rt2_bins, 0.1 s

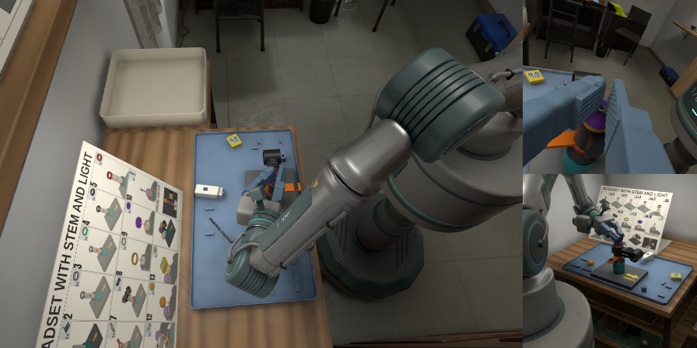R 480 219 173, -2 -96 -26, -100 1 5, 7. Camera 464 571 801, 8 -48 -88, -98 -22 3

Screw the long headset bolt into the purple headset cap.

0 128 128 128 128 128 128 194
